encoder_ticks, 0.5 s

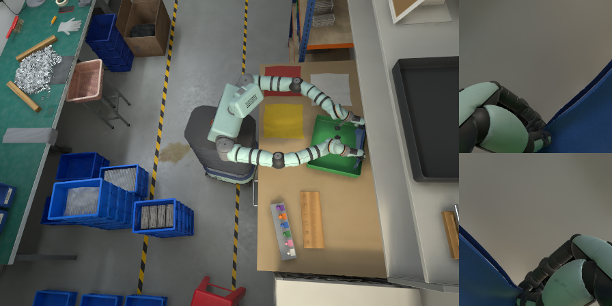R joints 118 33 -85 42 64 -48 71, 867 -93 138, 50 0 -86, 86 0 50, 0, tips 12 26 104, 18 37 104, 4 37 104. L joints 113 34 -72 47 56 -55 70, 859 90 134, 50 0 -87, -87 0 -50, 0, tips 14 -36 103, 16 -48 105, 5 -45 104. Torso joints 93. Base. Camera 497 -732 1592, -22 32 -92, 95 27 -13
3387,2424,1077,2531,2778,1502,2860,0,12,26,104,18,37,104,4,37,104,3328,2431,1229,2579,2688,1428,2850,0,14,-36,103,16,-48,105,5,-45,104,93,0,0,2048

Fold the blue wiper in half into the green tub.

3375,2438,1077,2568,2767,1488,2890,0,17,59,88,14,17,91,5,28,98,3310,2445,1228,2619,2672,1416,2883,0,17,-63,88,16,-29,95,4,-37,100,93,0,0,2048
